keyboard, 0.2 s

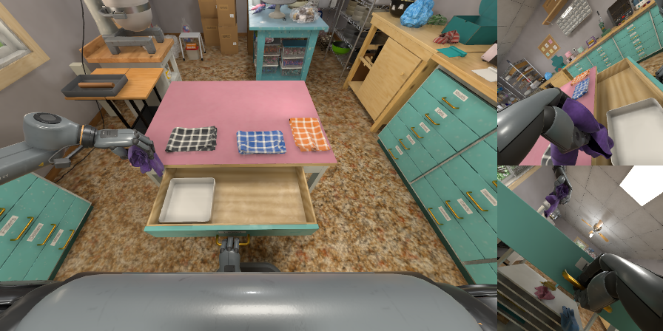R -75 683 123, -1 70 71, -3 -71 70, 0, tips 17 44 121, 24 56 124, 6 53 123, -13 56 122. L -353 443 354, 24 97 9, -88 25 -40, 15, tips 17 -31 123, 25 -63 124, 6 -62 125, -14 -58 121. Base. Head 0 54. Camera 695, 0 81 58, 100 0 0

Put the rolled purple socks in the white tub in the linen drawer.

R> f1 thumb 0 -3 0 index 0 4 0 middle 0 4 0 ring 0 5 0 L> x1
